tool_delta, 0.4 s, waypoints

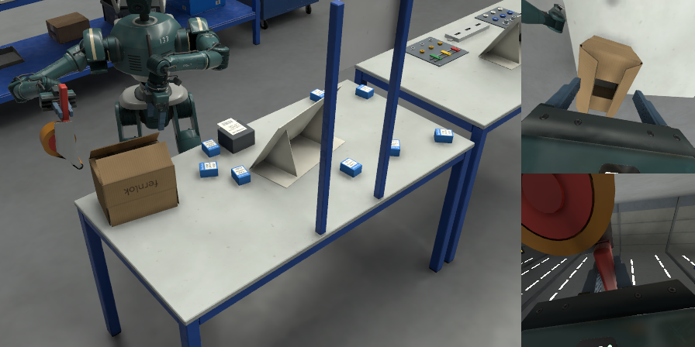R -634 1011 1664, 49 -1 -87, 86 15 48, 22. L -378 1133 1815, -14 99 -8, 49 0 -87, 95. Base. Camera 1468, 0 60 80, 100 1 0

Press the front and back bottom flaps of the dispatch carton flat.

R515503495503497500478 L470499529501464503500 B500500500
